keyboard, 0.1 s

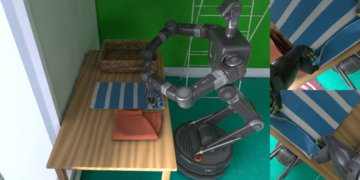R 153 1040 1427, 72 69 -9, -69 71 -16, 19, tips 15 30 124, 21 64 125, 4 64 125, -13 65 122, -27 66 110. L 148 1038 1201, 71 70 -6, 69 -72 -6, 21, tips 15 -28 124, 21 -65 125, 4 -65 125, -12 -65 121, -27 -67 110. Base. Camera 1080, 0 62 78, 100 0 0

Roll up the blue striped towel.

R> a1 r1 w1 z6 L> a1 z3
